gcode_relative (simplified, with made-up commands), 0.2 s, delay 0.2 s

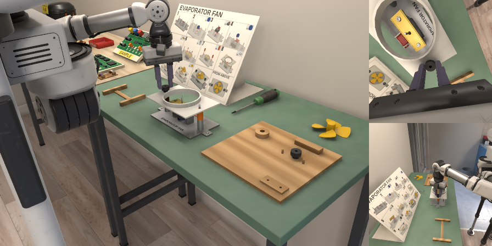R 581 194 91, 0 0 -100, -95 31 0, 24. Base. Camera 96 -648 483, 48 73 -48, 82 -57 -6

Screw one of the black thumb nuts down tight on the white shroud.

G91 G1 X0.0 Y0.0 Z0.0 A0.0 B0.0 C0.0 S38.7
